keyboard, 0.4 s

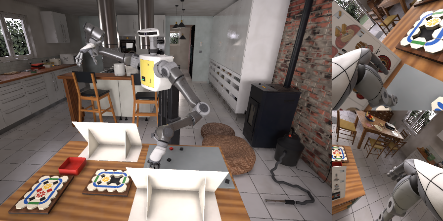R -572 165 1334, 0 100 0, -80 0 -60, 104, tips 9 -10 133, 25 112 135, 7 113 135, -11 113 131. L -64 691 802, -1 100 -1, 46 2 89, 36, tips 13 -14 134, 16 -87 135, 6 -47 80, -11 -43 71. Base. Camera 1609, 0 37 93, 100 -1 0

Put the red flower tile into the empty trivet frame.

L> d94 w5 q6
